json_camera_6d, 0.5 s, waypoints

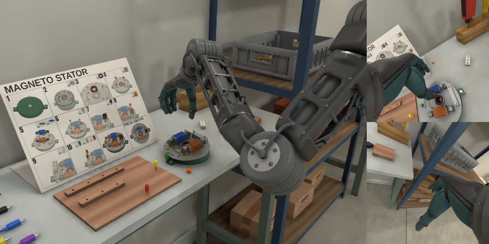R 540 -53 1150, 0 91 41, -27 -39 88, 96, tips 15 -12 123, 21 106 124, 4 106 125, -13 107 122. L -4 -32 1045, 6 88 47, 73 28 -62, 59, tips 15 -10 124, 21 -84 125, 4 -84 126, -12 -84 121. Base. Camera 529, 1 -91 -41
{"right": {"position": [0.540, -0.053, 1.150], "rotation": [-0.962, 0.108, -0.252, -0.275, -0.392, 0.878], "gripper": 0.096, "thumb": [0.015, -0.012, 0.123], "index": [0.021, 0.106, 0.124], "middle": [0.004, 0.106, 0.125], "ring": [-0.013, 0.107, 0.122]}, "left": {"position": [-0.004, -0.032, 1.045], "rotation": [0.679, -0.379, 0.629, 0.732, 0.280, -0.621], "gripper": 0.059, "thumb": [0.015, -0.010, 0.124], "index": [0.021, -0.084, 0.125], "middle": [0.004, -0.084, 0.126], "ring": [-0.012, -0.084, 0.121]}, "base": [0.000, 0.000, 0.000]}

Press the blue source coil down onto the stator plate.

{"right": {"position": [0.540, -0.053, 1.150], "rotation": [-0.962, 0.108, -0.253, -0.275, -0.393, 0.878], "gripper": 0.096, "thumb": [0.015, -0.012, 0.123], "index": [0.021, 0.106, 0.124], "middle": [0.004, 0.106, 0.125], "ring": [-0.013, 0.107, 0.122]}, "left": {"position": [-0.004, -0.014, 1.053], "rotation": [0.678, -0.380, 0.629, 0.732, 0.280, -0.621], "gripper": 0.059, "thumb": [0.014, -0.010, 0.125], "index": [0.021, -0.084, 0.126], "middle": [0.004, -0.084, 0.126], "ring": [-0.012, -0.084, 0.121]}, "base": [0.000, 0.000, 0.000]}
